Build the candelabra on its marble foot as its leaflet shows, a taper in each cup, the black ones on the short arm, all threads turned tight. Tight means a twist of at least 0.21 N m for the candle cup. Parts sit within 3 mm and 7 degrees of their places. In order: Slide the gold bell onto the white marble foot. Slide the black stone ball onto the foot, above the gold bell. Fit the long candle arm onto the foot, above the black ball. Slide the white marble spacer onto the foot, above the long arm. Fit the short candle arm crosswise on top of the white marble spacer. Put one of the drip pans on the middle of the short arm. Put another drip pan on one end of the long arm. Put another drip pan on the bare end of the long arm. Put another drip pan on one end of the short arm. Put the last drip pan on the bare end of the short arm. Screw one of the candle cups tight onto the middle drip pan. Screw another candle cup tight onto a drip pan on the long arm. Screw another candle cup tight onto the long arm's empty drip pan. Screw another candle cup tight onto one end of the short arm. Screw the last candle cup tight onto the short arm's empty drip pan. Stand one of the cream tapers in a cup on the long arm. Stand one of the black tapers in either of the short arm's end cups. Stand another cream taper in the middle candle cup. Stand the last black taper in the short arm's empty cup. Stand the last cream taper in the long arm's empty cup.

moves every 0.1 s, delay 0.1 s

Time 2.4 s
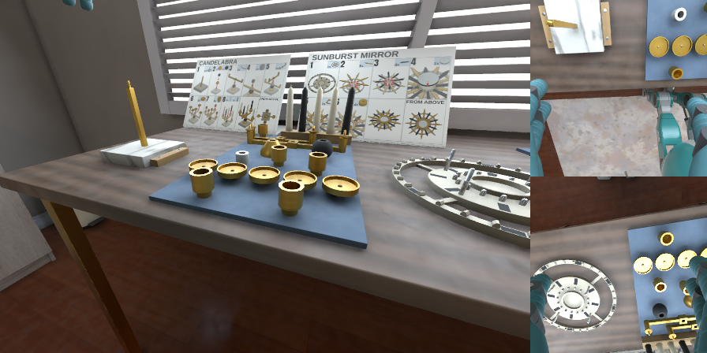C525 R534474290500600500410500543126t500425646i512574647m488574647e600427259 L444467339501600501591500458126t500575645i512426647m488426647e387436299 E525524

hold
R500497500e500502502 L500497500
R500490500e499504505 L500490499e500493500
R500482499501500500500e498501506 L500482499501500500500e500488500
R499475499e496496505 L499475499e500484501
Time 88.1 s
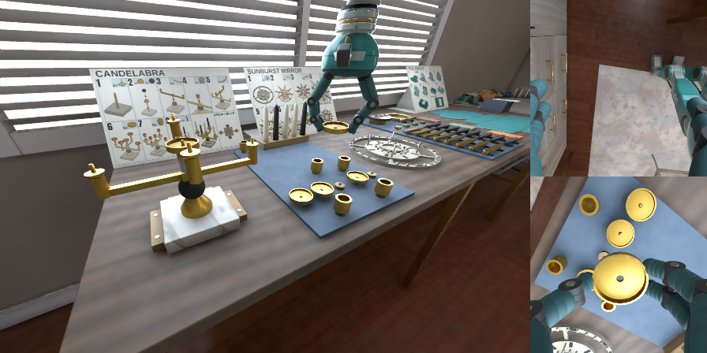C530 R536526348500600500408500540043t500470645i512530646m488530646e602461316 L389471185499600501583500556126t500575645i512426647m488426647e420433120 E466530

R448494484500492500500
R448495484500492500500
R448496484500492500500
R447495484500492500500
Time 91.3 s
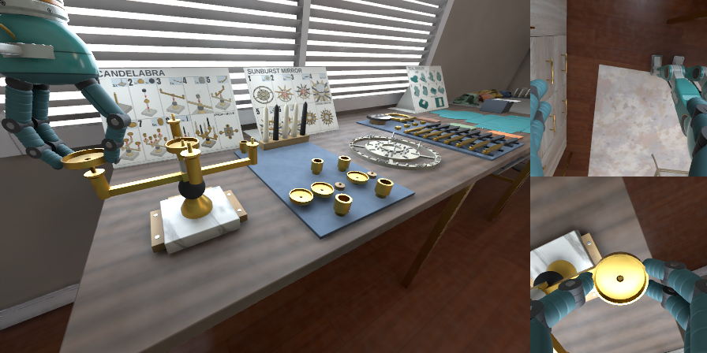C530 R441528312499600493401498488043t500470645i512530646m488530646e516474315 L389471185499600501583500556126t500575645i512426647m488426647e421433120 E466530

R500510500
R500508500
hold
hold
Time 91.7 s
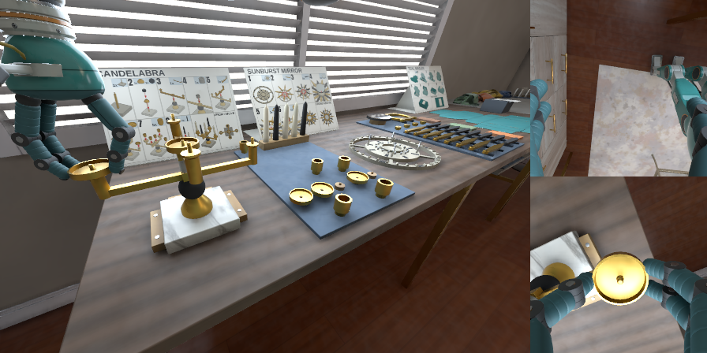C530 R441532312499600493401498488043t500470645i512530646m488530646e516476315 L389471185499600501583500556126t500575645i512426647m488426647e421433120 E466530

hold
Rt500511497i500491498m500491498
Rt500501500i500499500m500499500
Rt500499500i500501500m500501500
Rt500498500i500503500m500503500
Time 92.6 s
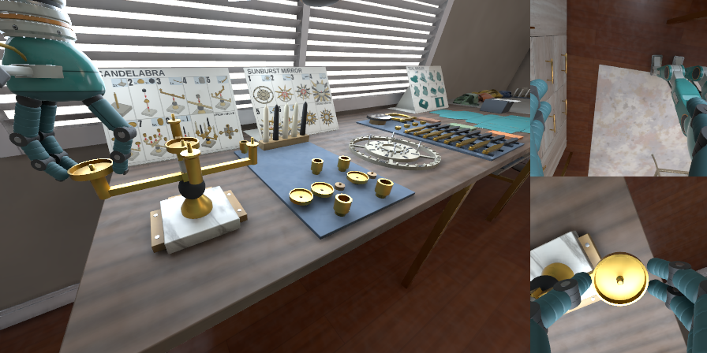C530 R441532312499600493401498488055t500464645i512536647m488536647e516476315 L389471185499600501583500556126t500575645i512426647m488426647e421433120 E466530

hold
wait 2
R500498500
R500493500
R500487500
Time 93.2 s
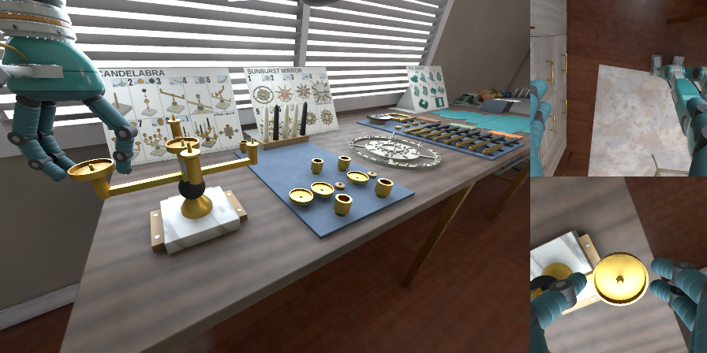C530 R441532312499600493401498488060t500461645i512538647m488538647e516476315 L389471185499600501583500556126t500575645i512426647m488426647e421433120 E466530

R504479501500501500500
R510470504501504500500
R522473509501505500500
R538487514500506499500
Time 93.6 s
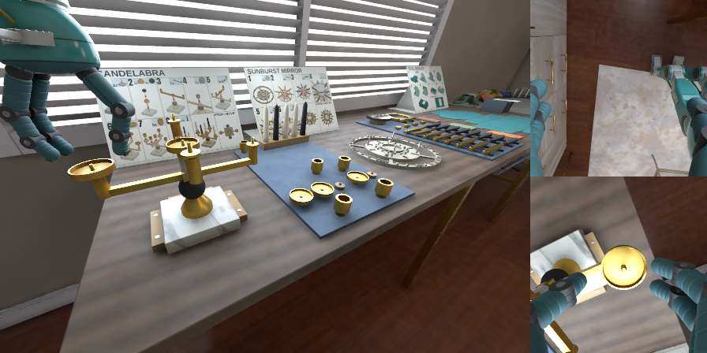C530 R443523313499600493400498491060t500461645i512538647m488538647e518471317 L389471185499600501583500556126t500575645i512426647m488426647e421433120 E466530

R549500519500506499500e547500521
R551502520500506499500e550499519
R551501520500506499500
R550502519500505499500
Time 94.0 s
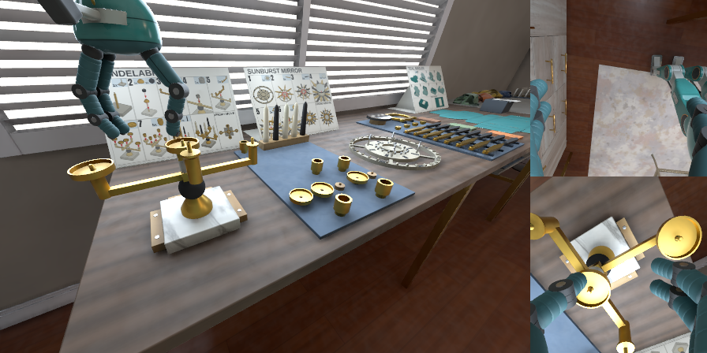C530 R462520321499600494400499500060t500461645i512538647m488538647e536470325 L389471185499600501583500556126t500575645i512426647m488426647e421433120 E466530

R550502519501505500500
R550503519501506500500
R550502520500506499500
R550502520500505499500
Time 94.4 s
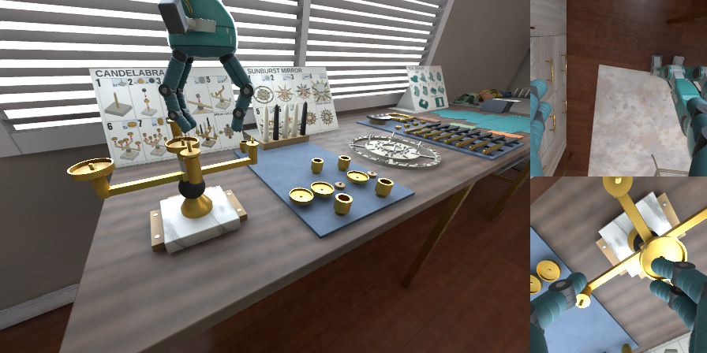C530 R484521329498600496400499508060t500461645i512538647m488538647e559470328 L389470185499600501583500556126t500575645i512426647m488426647e421433120 E466530

R550502520500505499500
R550502520500506499500e546489491
R550502520500506500500
R550502520501506500500
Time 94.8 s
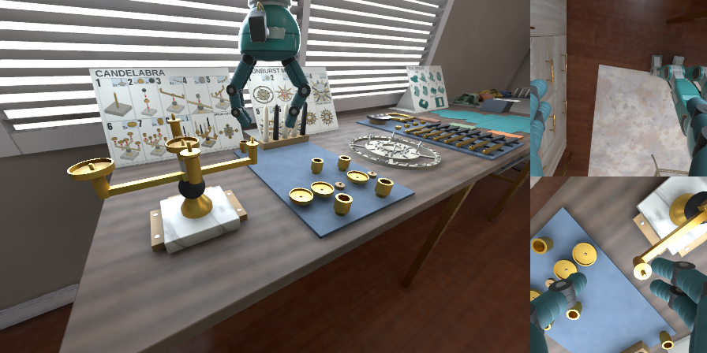C530 R506521338499600496401499517060t500461645i512538647m488538647e580468326 L389470185499600501583500556126t500575645i512426647m488426647e421433120 E466530

R550502519501506499500
R550502519501506499500
R550504520500505500500
R550507520500506500500
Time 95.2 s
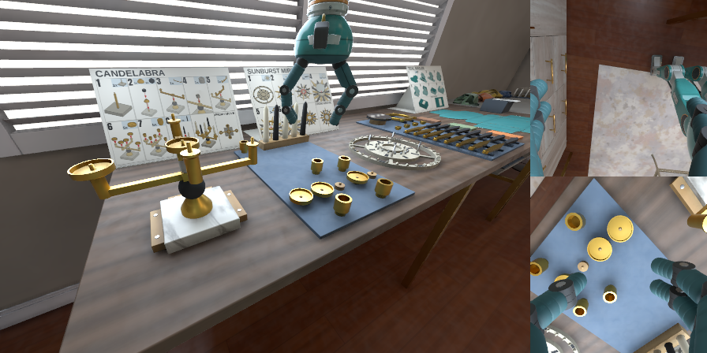C530 R528522346499600498403500525060t500461645i512538647m488538647e597463319 L389471185499600501583500556126t500575645i512426647m488426647e421433120 E466530

R547514519501506499500
R543524517501506499500
R537535514501507499500
R529543511501507499500
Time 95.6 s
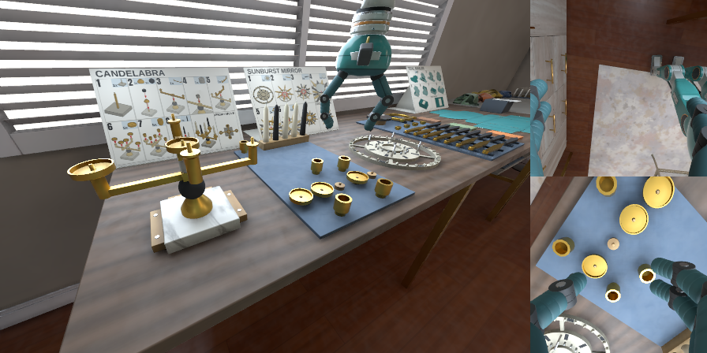C530 R549529354499600499406500534060t500461645i512538647m488538647e608459312 L389471185499600501583500556126t500575645i512426647m488426647e421433120 E466530

R523546509501506500500e504509498
R519546507501505500500e500511501
R514538505501504499500
R510527504501503499500
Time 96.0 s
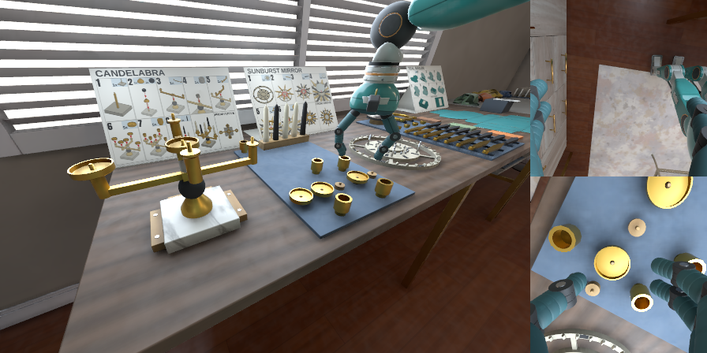C530 R560548358500600499409500542060t500461645i512538647m488538647e610463311 L389470185499600501583500556126t500575645i512426647m488426647e421432120 E466530

R506516502500502500500
hold
R500501500
hold
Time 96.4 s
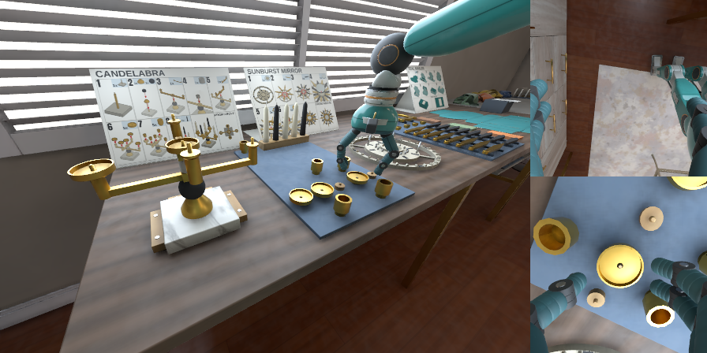C530 R563556360500600500411500545060t500461645i512538647m488538647e610467311 L389471185499600501583500556126t500575645i512426647m488426647e421433120 E466530

hold
R500506499
R500513499
R500516499
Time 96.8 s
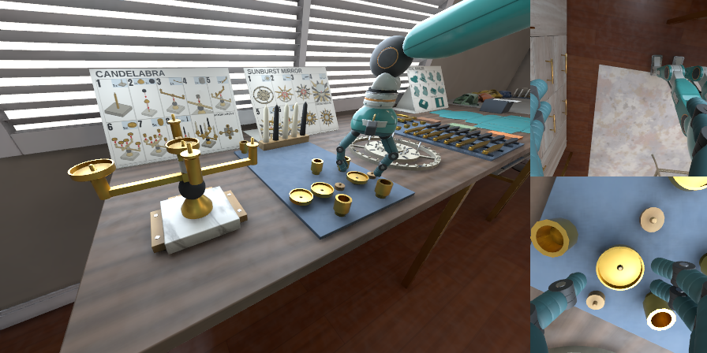C530 R563558359500600500411500545060t500461645i512538647m488538647e610467311 L389471185499600501583500556126t500575645i512426647m488426647e421433120 E466530

R500514500
R500508500
R500503500
hold
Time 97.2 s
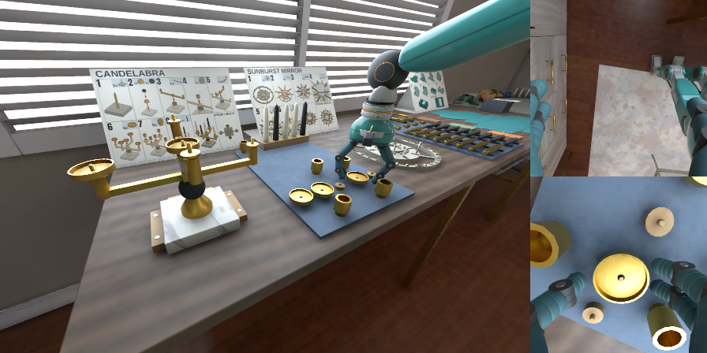C530 R563563359500600500411500545060t500461645i512538647m488538647e609471312 L389471185499600501583500556126t500575645i512426647m488426647e421433120 E466530

hold
Rt500508500i500492500m500492500
Rt500512500i500488500m500488500
Rt500512500i500488500m500488500
Rt500502500i500498500m500499500
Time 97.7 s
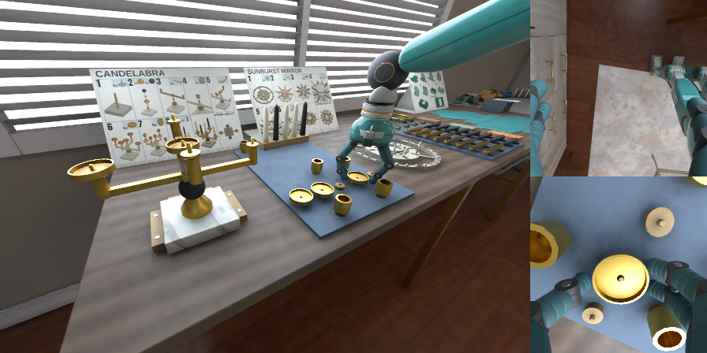C530 R563563359500600500411500545046t500468645i512532647m488531647e609471312 L389471185499600501583500556126t500575645i512426647m488426647e421433120 E466530

Rt500508498i500494498m500494498
Rt500516495i500488497m500488497
Rt500521493i500484495m500484495
Rt500519494i500484496m500485496
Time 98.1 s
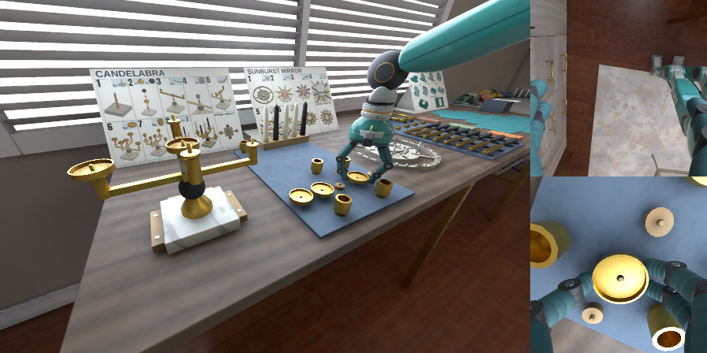C530 R563563359500600500411500545044t500470645i512531647m488530646e609471312 L389471185499600501583500556126t500575645i512426647m488426647e421433120 E466530

R500497500t500521494i500481496m500482496
R500491500
R494483499501499500500
R484477497501497500500
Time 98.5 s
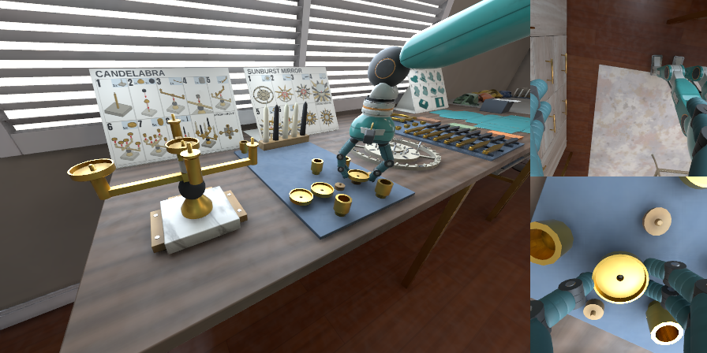C530 R563560359500600500411500545043t500470645i512530647m488529646e609470312 L389471185499600501583500556126t500575645i512426647m488426647e421433120 E466530

R472475495500495500500
R461476494500494500500
R454476493500493500500
R453477492500493500500
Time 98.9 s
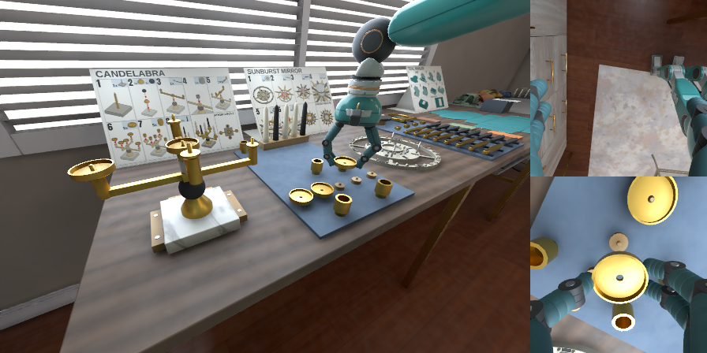C530 R549550357500600501407500538043t500470645i512530647m488529646e607468314 L389471185499600501583500556126t500575645i512426647m488426647e420433120 E466530

R454477492500494500500
R454477492500494500500
R454477492500494500500
R454477492499494500500e467500515
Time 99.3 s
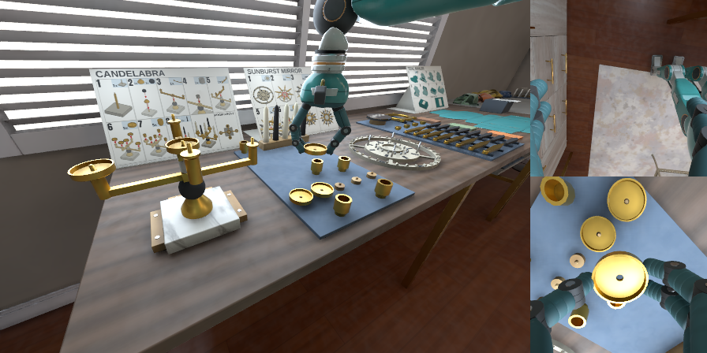C530 R529540354500600501404500529043t500470645i512530647m488529646e596470320 L389471185499600501583500556126t500575645i512426647m488426647e420433120 E466530

R454477492500493500500
R454477492500493500500
R455477493500494500500
R457479493500494500500
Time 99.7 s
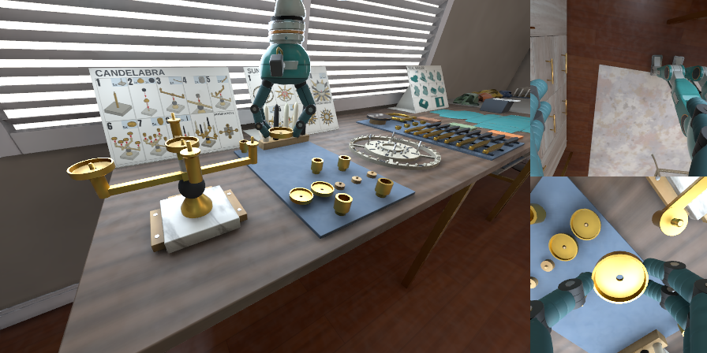C530 R509529350500600501402500519043t500470645i512530647m488529646e581470326 L389470185499600501583500556126t500575645i512426647m488426647e421432120 E466530

R465483494500495500500
R476488496500497500500
R488494497
R495498499
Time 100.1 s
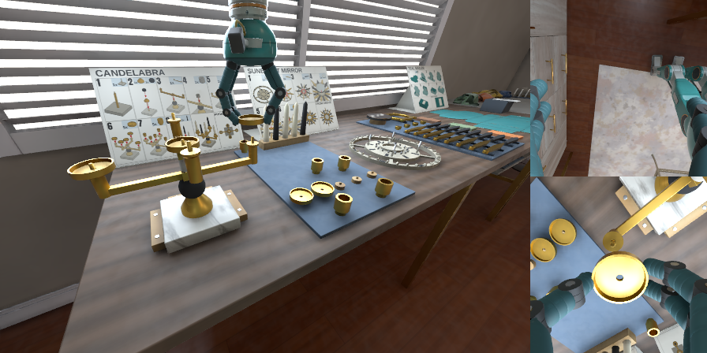C530 R495523348500600500401500513043t500470645i512530647m488529646e567470328 L389470185499600501583500556126t500575645i512426647m488426647e421432120 E466530

hold
hold
hold
R502502494500499501500
R504504488
